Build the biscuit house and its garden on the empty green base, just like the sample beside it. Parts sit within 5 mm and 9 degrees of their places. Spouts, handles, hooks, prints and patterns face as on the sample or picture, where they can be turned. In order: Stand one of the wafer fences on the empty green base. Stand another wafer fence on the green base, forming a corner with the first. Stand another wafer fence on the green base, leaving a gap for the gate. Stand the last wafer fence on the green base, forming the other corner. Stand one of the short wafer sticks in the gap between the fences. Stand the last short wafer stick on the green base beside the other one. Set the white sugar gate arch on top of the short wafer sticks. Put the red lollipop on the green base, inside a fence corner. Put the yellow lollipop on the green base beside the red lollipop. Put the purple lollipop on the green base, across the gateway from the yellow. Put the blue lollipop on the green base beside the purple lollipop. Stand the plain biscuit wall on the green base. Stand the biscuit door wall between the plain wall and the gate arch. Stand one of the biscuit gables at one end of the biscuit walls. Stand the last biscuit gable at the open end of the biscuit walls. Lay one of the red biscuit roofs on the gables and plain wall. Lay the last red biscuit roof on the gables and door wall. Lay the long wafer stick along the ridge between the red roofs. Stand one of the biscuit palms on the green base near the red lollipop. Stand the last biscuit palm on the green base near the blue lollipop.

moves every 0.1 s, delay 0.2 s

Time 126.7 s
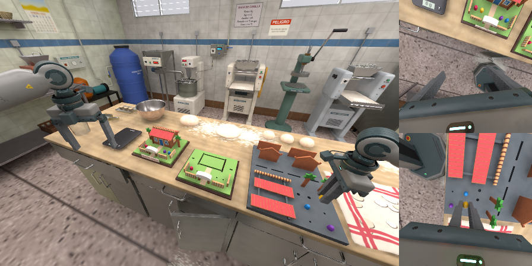C535 R616622317500600500538500593018e668558246 L400588349500600500600500508128e352539282

R435491524e477475572
R435493524
R436494524
R436494524
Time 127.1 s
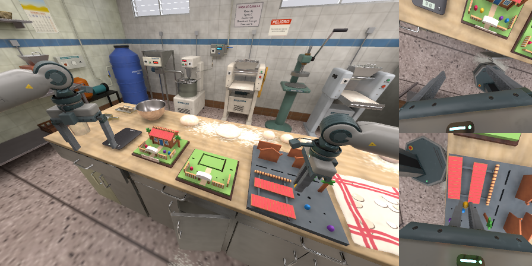C535 R595618325501600500538500593018e663551270 L400588349500600500600500508128e352539282

R435495524e458483566
R435495524e454484563
R435495524e449483560
R436494524
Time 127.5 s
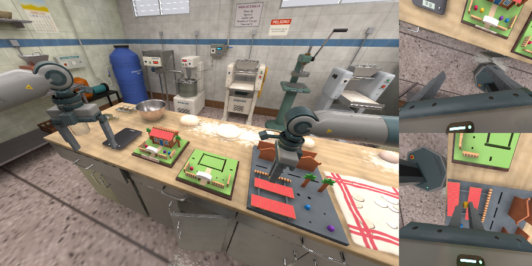C535 R576616333501600500538500593018e651544293 L400588349500600500600500508128e352539282

R436494524
R436495524
R436495524
R436495524e439494540
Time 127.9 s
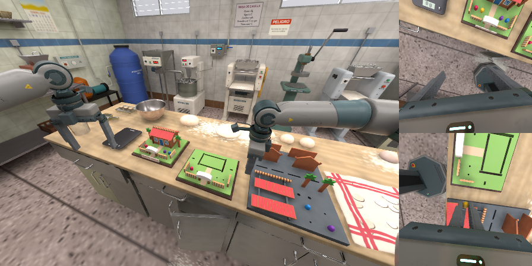C535 R554614341501600499538500593018e634539313 L400588349500600500600500508128e352539281

R436496524e437493536
R436498525
R437502524
R439511524
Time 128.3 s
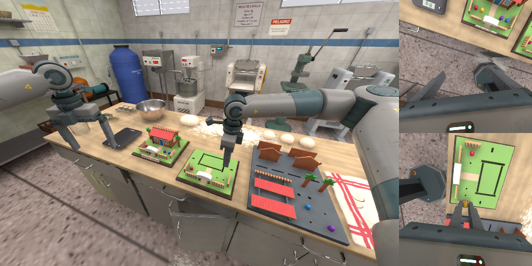C535 R533613350501600499538500593018e613536327 L400588349500600500600500508128e352539281

R443520522
R452533519
R462542515
R476545509
